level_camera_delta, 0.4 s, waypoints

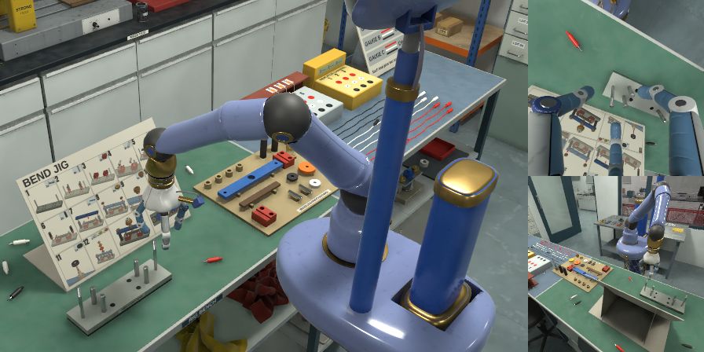R -188 1059 1242, -1 100 0, -71 -1 -70, 71, tips 0 -44 147, 38 22 146, -38 22 147. Base. Camera 1218, 3 58 82, 100 -5 0

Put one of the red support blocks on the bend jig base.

R601525605501525500501t500500500i500500500m500500500 B500500500
